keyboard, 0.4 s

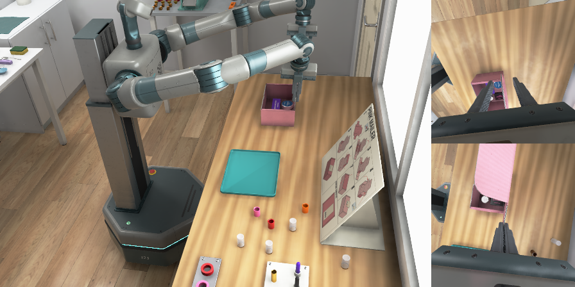R 248 930 1500, -1 97 24, 98 5 -19, 2. L 308 929 1805, -8 97 -23, 98 4 -19, 56. Base. Camera 1104, -5 60 80, 100 8 0

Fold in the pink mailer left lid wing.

R> x2 L> a1
